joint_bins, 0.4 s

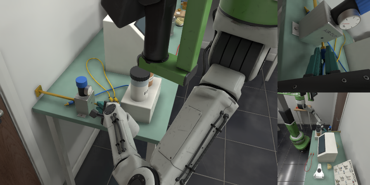R joints -90 57 125 118 15 -21 48, 775 3 914, 86 -37 -35, 15 -48 87, 13. Torso joints 550. Base. Camera 267 530 1644, 39 -64 -67, -83 -56 4

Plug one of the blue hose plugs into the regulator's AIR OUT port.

135 130 123 121 125 131 125 1 128 128 128 128
